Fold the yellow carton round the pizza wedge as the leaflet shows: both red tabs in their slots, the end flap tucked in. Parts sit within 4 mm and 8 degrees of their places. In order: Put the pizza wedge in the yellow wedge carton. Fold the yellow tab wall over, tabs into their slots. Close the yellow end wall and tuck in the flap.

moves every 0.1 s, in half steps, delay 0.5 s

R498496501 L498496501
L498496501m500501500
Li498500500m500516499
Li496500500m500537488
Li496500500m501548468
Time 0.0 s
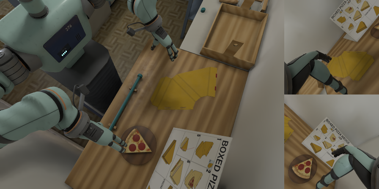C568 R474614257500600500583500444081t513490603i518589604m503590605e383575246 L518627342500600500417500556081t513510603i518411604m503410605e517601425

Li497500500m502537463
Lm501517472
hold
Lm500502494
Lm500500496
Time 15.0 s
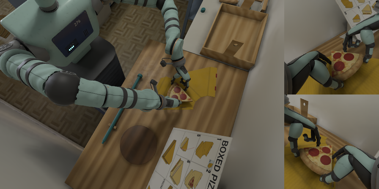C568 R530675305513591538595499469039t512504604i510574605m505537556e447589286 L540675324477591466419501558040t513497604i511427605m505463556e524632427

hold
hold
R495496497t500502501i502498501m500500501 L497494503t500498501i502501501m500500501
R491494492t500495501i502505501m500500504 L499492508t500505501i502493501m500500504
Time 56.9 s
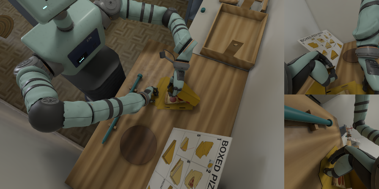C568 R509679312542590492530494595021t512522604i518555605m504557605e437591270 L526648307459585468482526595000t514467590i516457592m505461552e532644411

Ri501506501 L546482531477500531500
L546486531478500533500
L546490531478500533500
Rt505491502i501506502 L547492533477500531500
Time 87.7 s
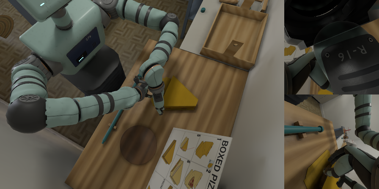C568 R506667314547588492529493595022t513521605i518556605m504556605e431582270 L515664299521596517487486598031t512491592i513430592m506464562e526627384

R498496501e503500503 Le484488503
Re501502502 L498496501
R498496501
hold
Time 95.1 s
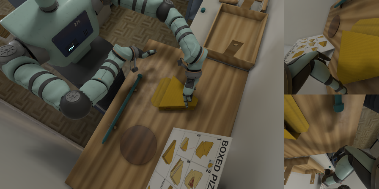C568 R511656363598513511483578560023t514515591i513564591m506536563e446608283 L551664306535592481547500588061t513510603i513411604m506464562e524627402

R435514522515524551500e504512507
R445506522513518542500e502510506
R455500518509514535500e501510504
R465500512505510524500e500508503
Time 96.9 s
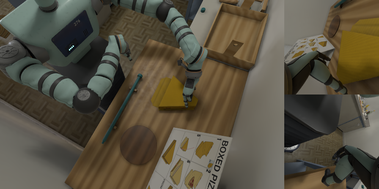C568 R477673374538592491474520594022t514515591i513564591m505535568e449615288 L551664306536592481547500588061t513510603i513411604m506464562e524627402

Rm500510509
Rm500511508
Rm500512507
Rm500513506
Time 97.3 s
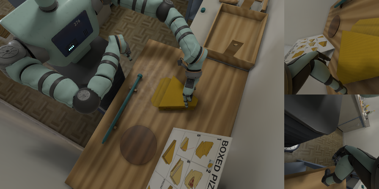C568 R477673374538592491474520594025t514515591i514564591m504542579e449615288 L551664306535592481547500588061t513510603i513411604m506464562e524627402

Rm500514505
Rm500514504
Rm501515503
R496496498m501515502
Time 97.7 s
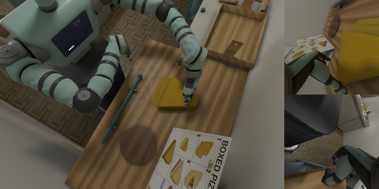C568 R477673374538592491474520594032t514515591i514565591m504554591e449615288 L551664306535592481547500588061t513510603i513411604m506464562e524627402

Rm501516501
Rm500516499
Rm500516498
Rm500513498
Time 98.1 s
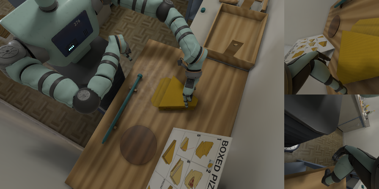C568 R477673374538592491474520594040t514515591i514564591m503571597e449615288 L551664306535592481547500588061t513510603i513411604m506464562e524627402

Rm500510499 L497510500
Rm500507500 L497534500
Rm500506500 L497546503500498500500
Rm500506500 L497546503
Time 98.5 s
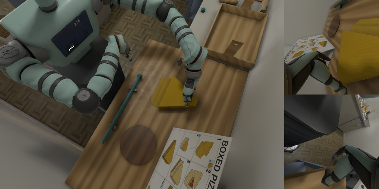C568 R477672373538592491474520594050t514515591i513564591m504591597e448615288 L551664306535592481547500588061t513510603i513411604m506464562e524627402

Rm500506500 L497536500
Rm500506499 L496526501
R497498500m500506499 L496518501
Rm500506499
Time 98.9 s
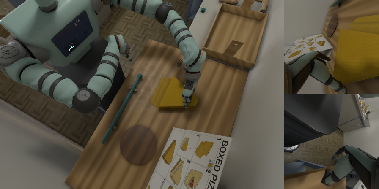C568 R477672373538592491474520594055t514515591i513564591m504602596e448615288 L551671306535592481546500589061t513510603i513411604m506464562e523630402

Rm500505499 L498512501i502503502
Rm500505498 Lt505496502i503504502
Rm500506498 Lt506495502
Rm500505498 L498508504t507494503i504505503
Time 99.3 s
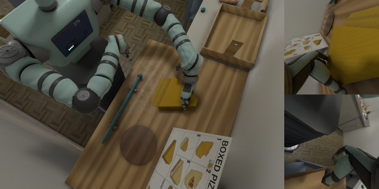C568 R476672374538592490474521594059t514515591i513564591m504609596e448615288 L551676306536592481546501589065t509513602i511409603m506464562e522633401

Rm500505497 L498506513t507493503i504506503
Rm500505496 L498506525t507493503i504507503
Rm500505497 L499506538t507493503i503508504
Rm500504498 L501508547t507493503i503510504
Rm500503498 L504508550i503511504
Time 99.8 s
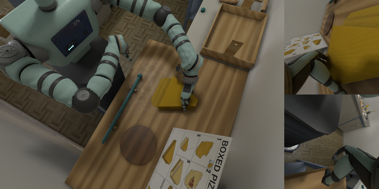C568 R477673374538592491474520594063t514515591i513564591m504618593e448615288 L551676306535592481546501589066t510514602i511408602m506464562e522633401

Rm500504496 L504508550
L504510550i502512504
L502508548t504494502
L502508548t503494502i501512504
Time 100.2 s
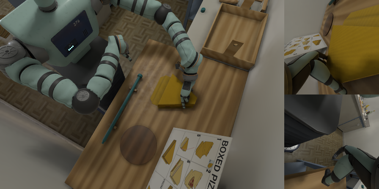C568 R476673373538592491474520594066t514515591i513564591m504624589e448615288 L551676311536592481546501589065t513512603i513407602m506464562e523633408

L502508548i501512504
L502510551t503493502i501513504
L504510550i502514504
L504508550i502515505
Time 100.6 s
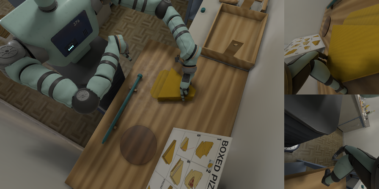C568 R476673373538592491474520594068t514515591i513564591m504628586e448615288 L551676321536592481546501589062t514511603i514408603m506464562e523633418

L502508548t503492502
L502508548
L502508548t502492502i502514504
L501510550
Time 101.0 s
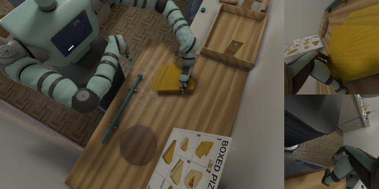C568 R476673373538592491474520594069t514515591i513564591m504629585e448615288 L551676330536592481546501589063t514511603i513409603m506464562e523633427

L501508550
L504508550t501492503i503513504
L503508543
L501508531t501492502
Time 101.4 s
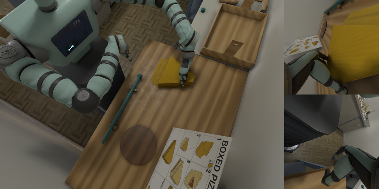C568 R477673373538592491474520594069t514515591i513564591m504629585e448615288 L552676340535592481545501589062t514511603i513410603m506464562e522632436

L500510521
hold
L500508506t502491503i503514504
Lt503490503
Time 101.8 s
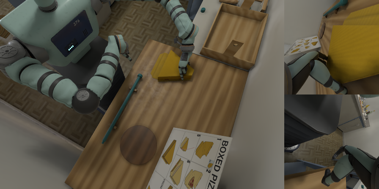C568 R477673373538592491474520594069t514515591i513564591m504629585e448615288 L552676349535592481545501589062t513511603i513410603m506464562e520630444

hold
L495508507t503488503
L485508510
L472508517t503490502e496492520
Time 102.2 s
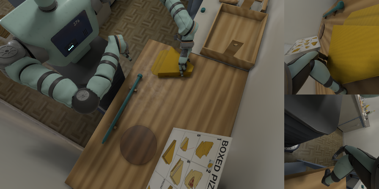C568 R477673373538592491474520594069t514515591i513564591m504629585e448615288 L553676352535592481546501589063t512513602i513411604m506464562e519629446

L463508522t503491502
L459508523
L456508522t503494501
L456508522t503496500
L456508522t503497500i503513503
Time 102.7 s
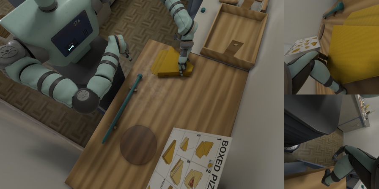C568 R477673373538592491474520594069t514515591i513564591m504629585e449615288 L551676354535592481545501589061t512511603i513411604m506464562e519628449

L456508523
L456508523t503498500
L456508523t503498500i503509502
L456506523i503509502
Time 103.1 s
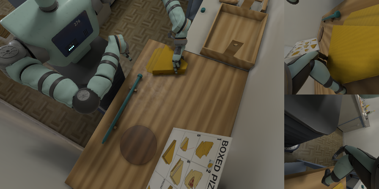C568 R477673374538592491474520594069t514515591i513564591m504629585e449615288 L543676358536591481545501589059t513509603i513411604m506464562e517625455

L457506524i503509502
L456506523i503509502
L459506523i503510503
L465506517i503509502
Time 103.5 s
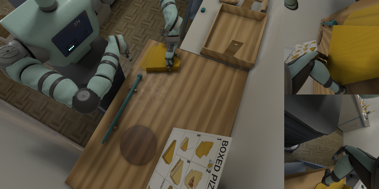C568 R477673373538592491474520594069t514515591i513564591m504629585e449615288 L535676362536591481545501589056t512508603i513415605m506464562e515623459

L474510512i503510502
L485514508
L491516505
L495516504
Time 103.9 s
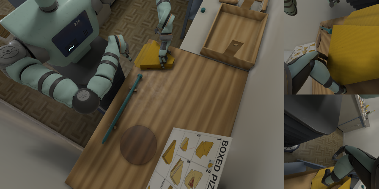C568 R477673373538592491474520594069t514515591i513564591m504629585e448615288 L526676367536592481545501589056t513508602i513417605m506464562e511618465

Lt505497501
L495514504t506497501
hold
Lt507497501
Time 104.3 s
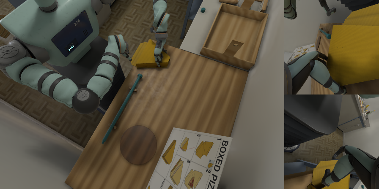C568 R477672373538592491474520594069t514515591i513564591m504629585e448615288 L522677368536592481546501589056t512509602i513417605m506464562e510618466

hold
Lt508497501
Li505510503
hold
Lt509497501
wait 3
R500524500492494497500
R501550502482488495500 Lt508497501
R503552503476488491500 Lt507497501
R503542500476492491500
R504524499483506493500
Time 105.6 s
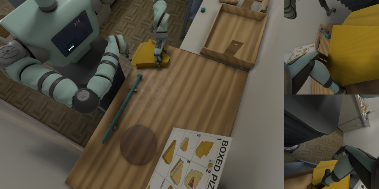C568 R477673373538592491474520594069t514515591i513564591m504629585e449615288 L522677369535592481546501589059t512510602i513415605m506464562e511618466

R507508499493520498500
R509496498508518503500 Lt506496500
R506490498521508506500
R505486496528502508500
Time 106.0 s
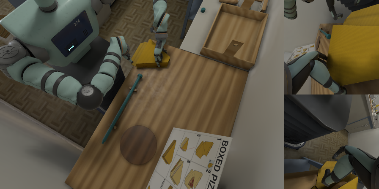C568 R478682373543588481469534589069t514515591i513564591m504629585e452617295 L522677369535592481546501589059t512511602i513414605m506464562e511618466

R505482496532502512500 Li505512503
R507480496533502514500 Lt505497501
R510480496533504516500
R510482496529506518500
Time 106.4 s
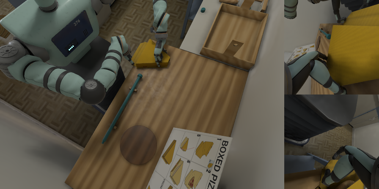C568 R479684373541588477477534591069t514515591i513564591m504629585e451619294 L522677369535592481546501589058t512510602i513414605m506464562e511618466

R507486496524508521500
R503494500511510528500
R498502504498512531500 Li506511502
R498506507494512532500 Lt506496501
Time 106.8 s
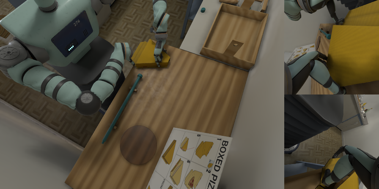C568 R480681373532595498477510597069t514515591i514565592m504629585e445624286 L522677368535592481546501589057t511509602i513415605m506464562e510618466

R497508505495514534500
R500506503505514533500 Li504510502
R503504500517514525500
R504502499524518516500
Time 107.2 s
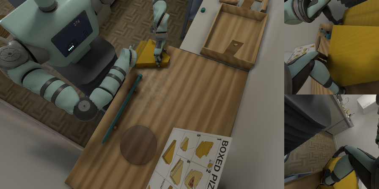C568 R481680373514599508483494598069t513515590i514565592m504629585e445626286 L522677368535592481545501589057t511509602i513415605m506464562e510618466

R506500498528524508500t504500500 Lt506497501
R506500498524528500500 Li503509502
R507500496519530494500
R509502498511532488500 Li502509502
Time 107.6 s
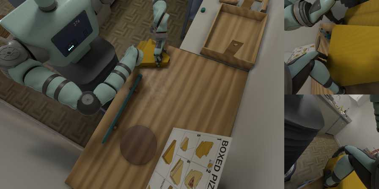C568 R479681374492599508493492599069t511515590i515565592m504629585e446628289 L522677369535592481545501589056t511509602i515417605m506464562e511618466

R509504498502532485500
R507504499494528481500
R507506499487522479500
R506508500482514479500e510478502
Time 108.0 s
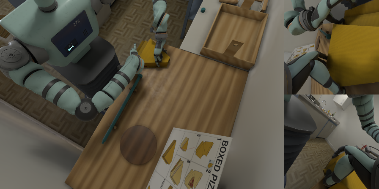C568 R480680374491596526509475596068t511516590i515564592m504629585e439635283 L522677369535592481546500589056t511509602i514417605m506464562e511618466

R506508500476508481500e512490511
R507504499484504488500i498501501e508500509
Li502510502
hold
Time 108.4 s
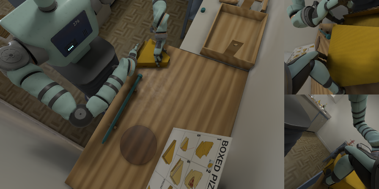C568 R482680373509596525525474593067t513516590i515564591m504629585e438631279 L522677369535592481546500589056t510509602i514417605m506464562e511618466

Ri499501501
hold
hold
Lt507497501
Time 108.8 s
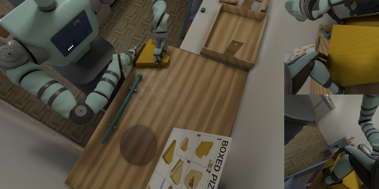C568 R482681374521597512526482595068t514515590i515563590m504629585e439630280 L522677369535592481546500589056t510509602i513416605m506464562e511618466

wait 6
Li503509502
hold
hold
hold
hold
Lt507497500
hold
hold
Lt506498501
hold
hold
Lt507497501i504509502
hold
hold
hold
Lt507496501
hold
Li503509502
hold
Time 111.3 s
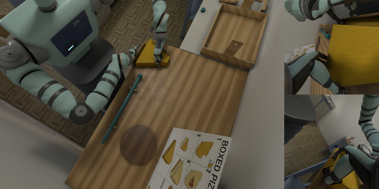C568 R483681373522597512526482595068t515515590i515563590m504629585e439630280 L522677369536592481546500589057t510510602i513417605m506464562e511618466

hold
Lt507496502
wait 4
Lt507495501
hold
Lt507496501
hold
Lt507498501i502510503
R503504495497502500500 Lt507498500
R497502484491500502500
R492502475488500505500
R490504479493510501500
R492506488502522496500
R495504494506522495500 Lt506497501
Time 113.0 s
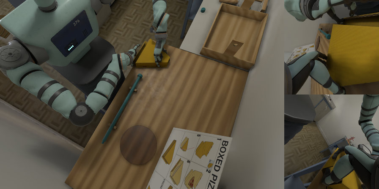C568 R483681373522597512527482595068t514515590i515563590m504629585e439630280 L522677369536592481546500589058t510509602i513414605m506464562e511618466

hold
R502502496500504500500
hold
R500498500500500500500 L500498500500500500500
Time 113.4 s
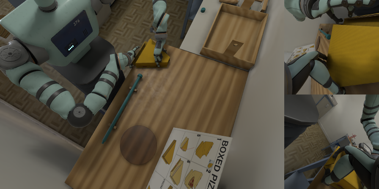C568 R480681370522597507533485593070t515515590i514567591m504629585e437631278 L522677369535592481546501589057t510509601i513415605m506464562e511618466

Lt507496501i504511502
Lt505496501i503510502
hold
hold
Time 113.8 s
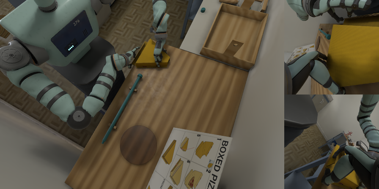C568 R480681370524597508537483591070t515515590i514567591m504629585e435634278 L522677369535592481546501589057t510509601i512415605m506464562e511618466

Li501509502
hold
L496506501i500509502
L496512501
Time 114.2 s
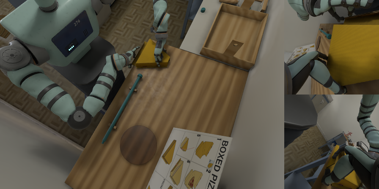C568 R480681370524597509537483591069t515515590i514564590m504629585e435634278 L522676368535592481546501589056t514508602i515417605m506464562e511618466

L496512501
Li501510502
hold
hold
hold
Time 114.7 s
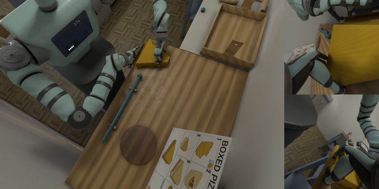C568 R480681370524597509537483591069t515515590i514564590m504629585e435634278 L522677369535592481546501589056t513508602i513416605m506464562e511618466

R502502496500506500500
R502504493502512499500
R503506492503514497500 Lt505497501i503510502
R503508492503514497500
R500508494506520498500
R499506496509528495500
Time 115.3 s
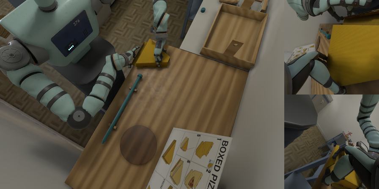C568 R480681370524597509537483591069t515515590i514564590m504629585e435635278 L522677369535592481546500589056t512508602i512416605m506464562e511618466

R497506497510532494500
R497506497512534492500
R497506500513532491500
R500504503512526489500 Lt504496501
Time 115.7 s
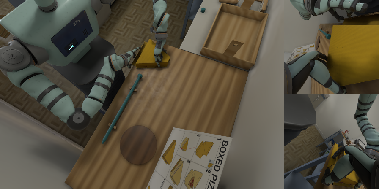C568 R480682370526596509545479587069t515515590i515565590m504629585e430642278 L522677369535592481546500589056t512509602i513417605m506464562e511618466

R506506510514516488500
R512506516514504485500 Li503509502
R514504517511492488500
R516504515508482493500
